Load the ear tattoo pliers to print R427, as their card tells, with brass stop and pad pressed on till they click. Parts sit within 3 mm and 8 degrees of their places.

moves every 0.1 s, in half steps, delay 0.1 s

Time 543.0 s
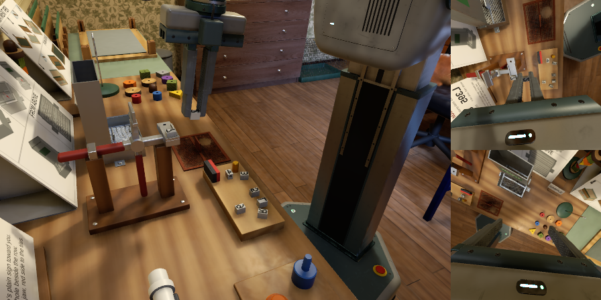C533 R444530466500600500434500575128e475451545 L483565380486599494591515539017e553491324

L449510486
L477514488
L493512492
L498508495
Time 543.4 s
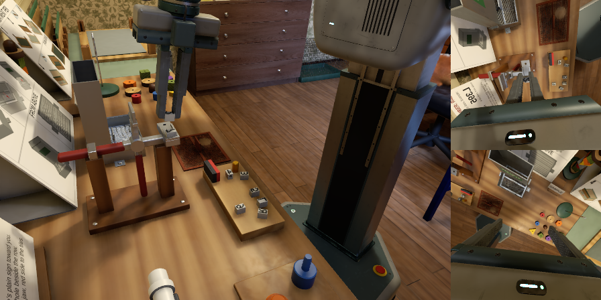C533 R444529466500600500434500575128e475451545 L476567378485599493590517539017e550493326

L502504496
hold
hold
hold
hold
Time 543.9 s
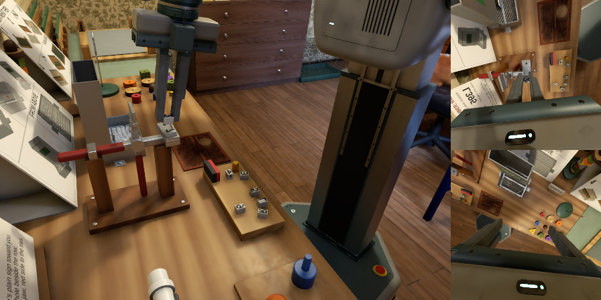C533 R444529466500600500434500575128e475451545 L476568377484599493590517539017e550493326

hold
L502510501
L503520499501500503500
L503524499
L503520497
L506510501
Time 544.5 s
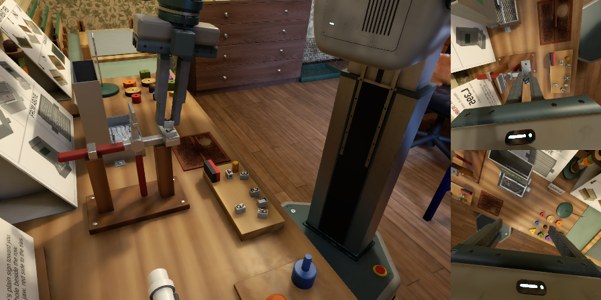C533 R444530466500600500434500575128e475451545 L476571377484598493590518539017e551495325

L508506501500500500500
L507504503503500493500
L504504500507500485500
L503506499511500476500
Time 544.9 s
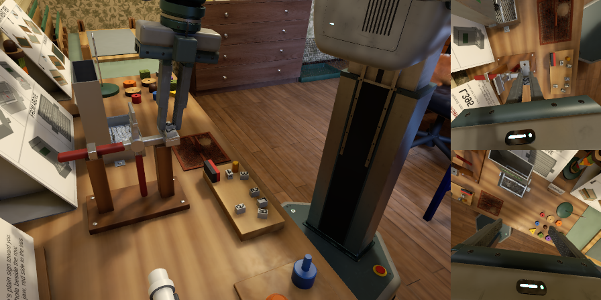C533 R444529466500600500434500575128e475451545 L477572377485599494591516539017e550496326

L502506496512500473500
L502504496510500478500
hold
hold
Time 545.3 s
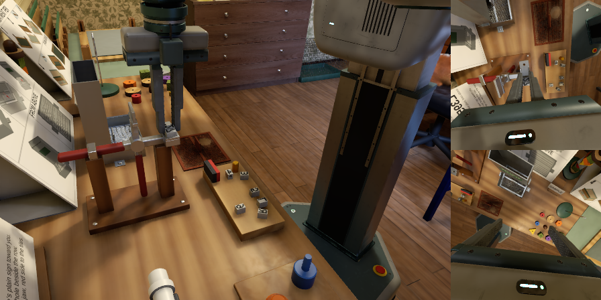C533 R444530466500600500434500575128e475451545 L477573377499600500592501540017e547498329

hold
hold
L503500497500500500510
L503500497500500500509
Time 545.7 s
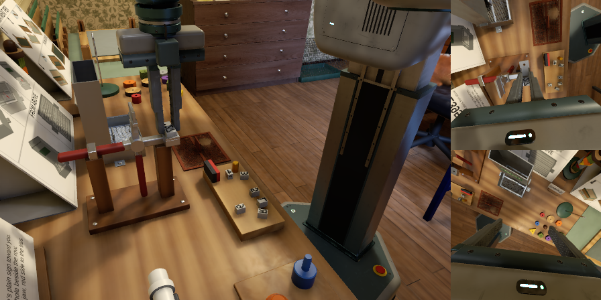C533 R444529466500600500434500575128e475451545 L476573377499600500592500540025e547498329

hold
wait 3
L503488499
L504474500497502501500
L510454502499510502500
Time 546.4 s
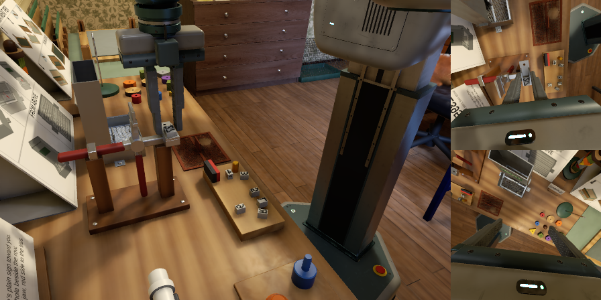C533 R444530466500600500434500575128e475451545 L477573377500600500592500540026e547498329

L521444507499524502500
L540458513500548500500
L555480518500570500500
L568502524498586499500
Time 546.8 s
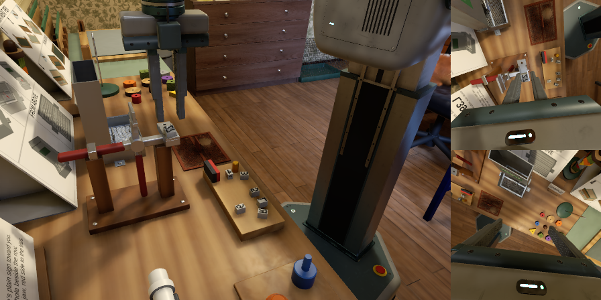C533 R444529466500600500434500575128e475451545 L480566378499600500597501525026e550494327

L572514526500592500500
L574520526501596498500
L574522526501596498500
L570532525499596497500
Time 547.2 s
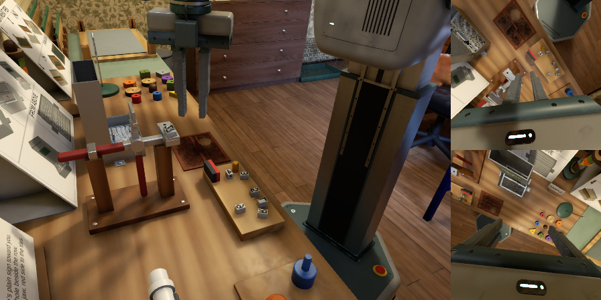C533 R444529466500600500434500575128e475451545 L490568382499600500597501476026e553496323

L568544524498596499500e514526484
L563568521500594500500
L557592519500590500500
L547612517501582498500
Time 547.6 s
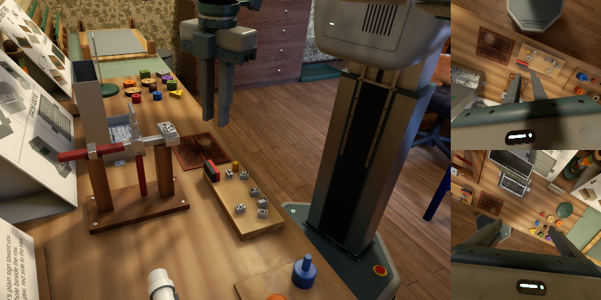C533 R444530466500600500434500575128e475451545 L500575386499600500572501431026e555502320

L536618512500570500500
L525608509500556500500
L515590507500540500500
L506562505500524500500
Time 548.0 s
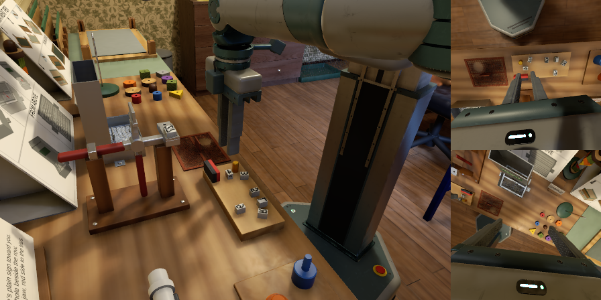C533 R444529466500600500434500575128e475451545 L506593387499600500542500409026e556513320

L502538501500512500500
L500522500
hold
L500504500
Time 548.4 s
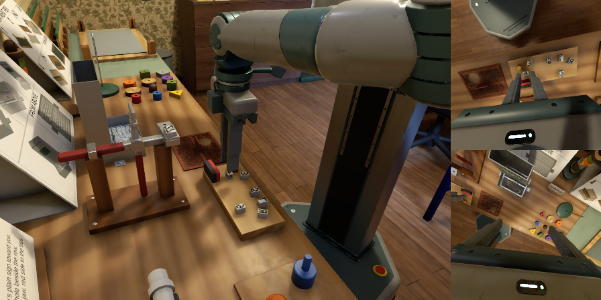C533 R444530466500600500434500575128e475451545 L506600388500600500534500406026e555517321

hold
hold
hold
L502512501500502500500
L502522501
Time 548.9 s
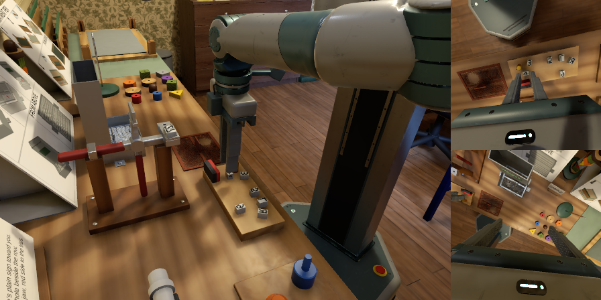C533 R444530466500600500434500575128e475451545 L505601388500600500534500406026e555517321

L502532501
L503532499
L503524499
L503516499
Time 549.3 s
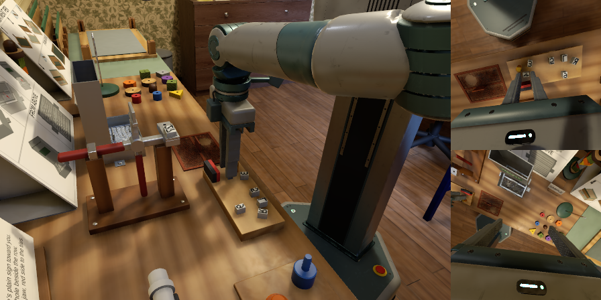C533 R444530466500600500434500575128e475451545 L505606388500600500534500406026e555520321

hold
hold
hold
L503500499500500500474
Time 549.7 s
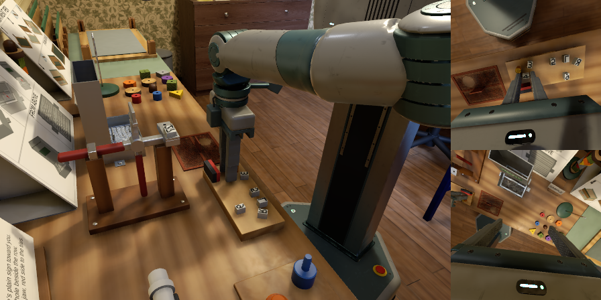C533 R444530466500600500434500575128e475451545 L505607388500600500534500406026e555521321

hold
L503498499
hold
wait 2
L502486501
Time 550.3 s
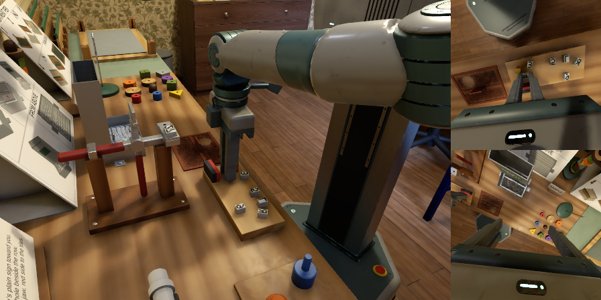C533 R444530466500600500434500575128e475451545 L505607388500600500534500406017e555521321

L502472501500498500500
L502446501500490500500
L500424500502478501500
L496404498503456503500e505442489
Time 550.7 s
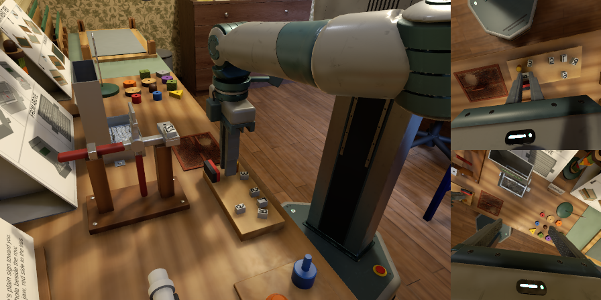C533 R444530466500600500434500575128e475451545 L505601388500600500538500407017e555517321

L494396499506434505500
L491398500506416505500
L491406500508408506500
L489414500507406508500
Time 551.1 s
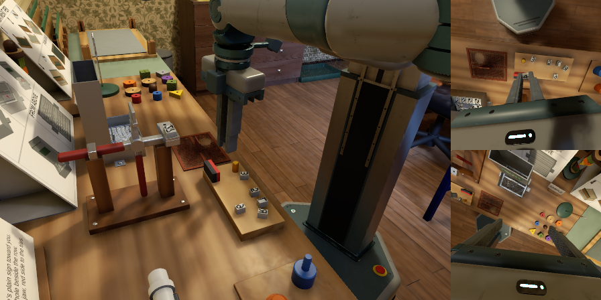C533 R444529466500600500434500575128e475451545 L504585388496600503570504429017e557509319

L488420497507406510500
L478426495505404509500
L466432493504404511500
L440438488502406510500
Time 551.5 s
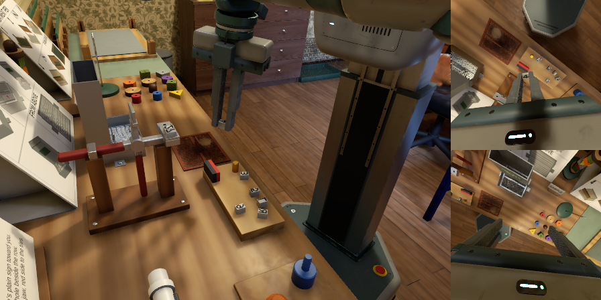C533 R444529466500600500434500575128e475451545 L500573387490599502596510474017e558502318

L414444486501408512500
L393454481500414511500
L385464477500422511500
L402484474499440508500
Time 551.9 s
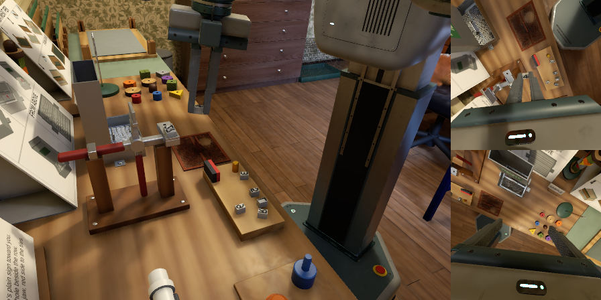C533 R444530466500600500434500575128e475451545 L485566384486599497597514521017e552498324

L426500474499458508500
L458512477498476505500
L481514483
L495512491
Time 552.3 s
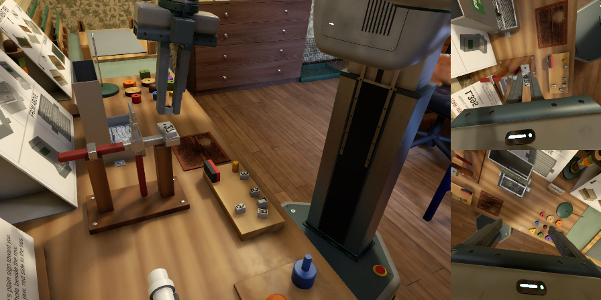C533 R444530466500600500434500575128e475451545 L475567381484598493591517538017e549498327

L500508496
hold
hold
hold
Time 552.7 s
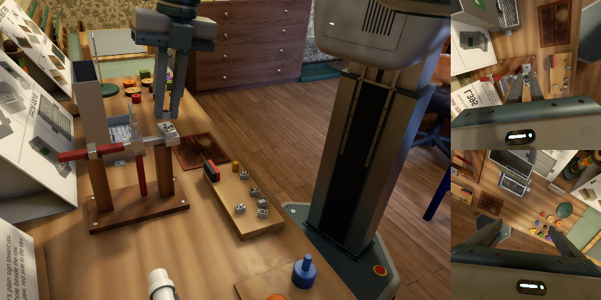C533 R444530466500600500434500575128e475451545 L475568380484598493591518539017e549499327

hold
L505510498500498500500e500502500
L505518498
L503522497
L503518497
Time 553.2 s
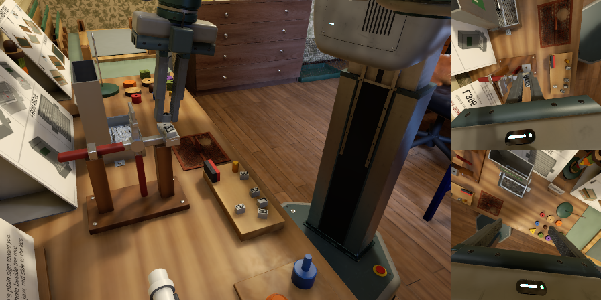C533 R444530466500600500434500575128e475451545 L475570380484598493590518539017e549500327

L504512500502500501500
L508506501503500499500
L508504501503500493500
L504504500507500485500
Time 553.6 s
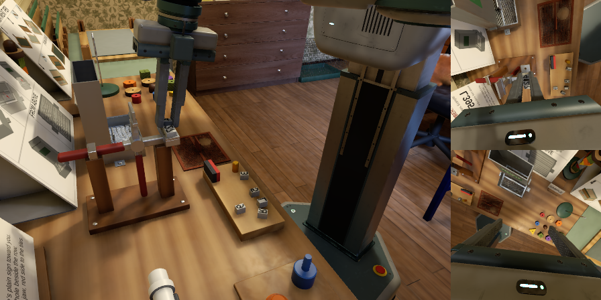C533 R444529466500600500434500575128e475451545 L476572380485599494590517540017e549501327

L503506497511500476500
L502506496512500473500
L503504497510500478500
hold
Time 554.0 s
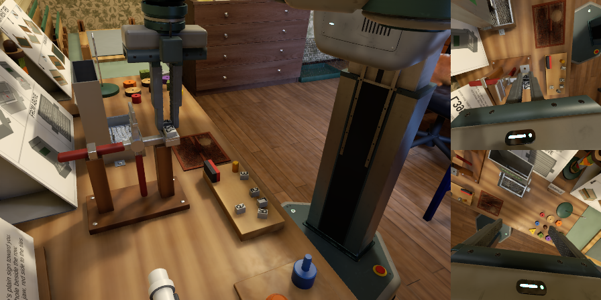C533 R444530466500600500434500575128e475451545 L476573380498600500592502540017e546503330

hold
hold
hold
L503502497500500500510
L503502497500500500509
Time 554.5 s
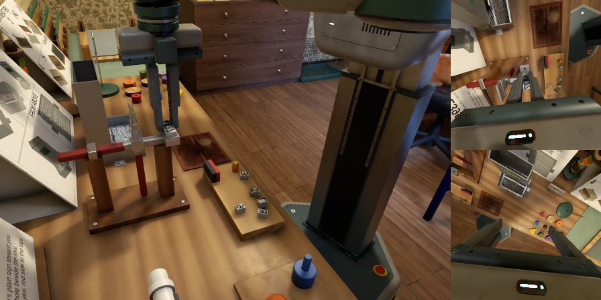C533 R444529466500600500434500575128e475451545 L476573380500600500592500540017e545503330

hold
hold
L502498501
L498496510
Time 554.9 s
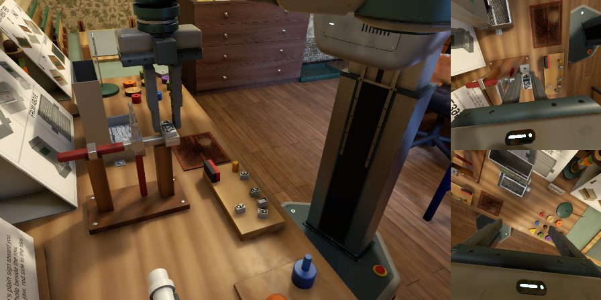C533 R444530466500600500434500575128e475451545 L476573379500600500592500540026e546503330

L493492521
L489492530
L488492532
L491494525
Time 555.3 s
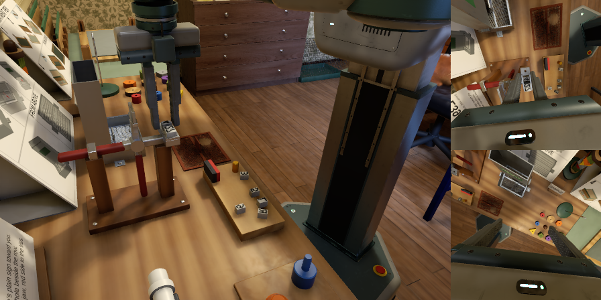C533 R444529466500600500434500575128e475451545 L474573383500600500592500540026e543503333

hold
hold
L504498500500500500487
hold
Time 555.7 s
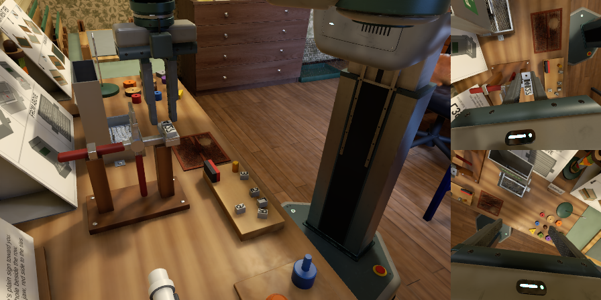C533 R444529466500600500434500575128e475451545 L473572384500600500592500540013e542502334

hold
hold
L503498499
L505498494
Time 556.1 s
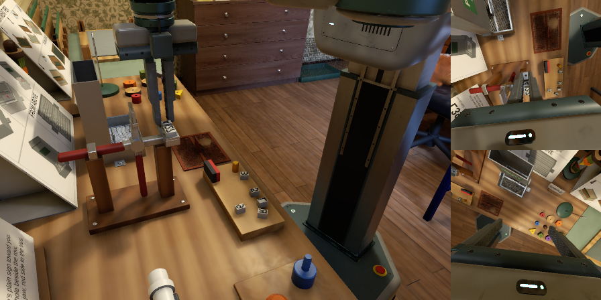C533 R444530466500600500434500575128e475451545 L473572385500600500592500540013e542502334

L508498488
L508498486
L508498488
L506498492
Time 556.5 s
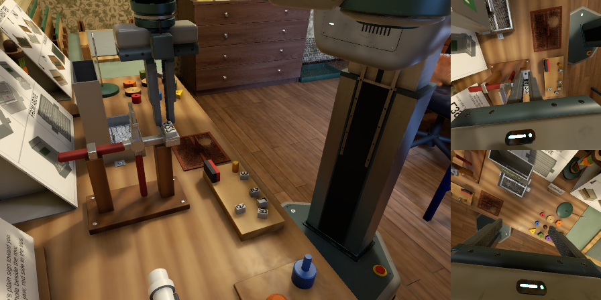C533 R444529466500600500434500575128e475451545 L474572383500600500592500540013e543502333

L507498494
hold
hold
hold
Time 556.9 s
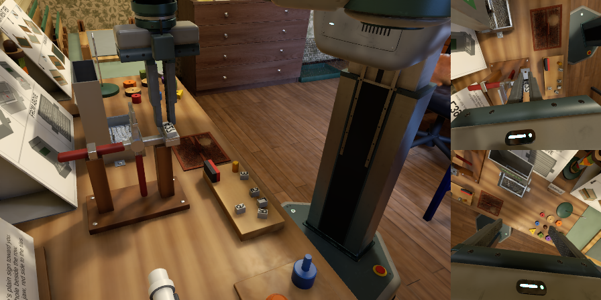C533 R444530466500600500434500575128e475451545 L474572382500600500592500540013e544502332

L501486503
L500472504500498500500
L505454502499486502500
L515444496499470502513
L532456483499442502500
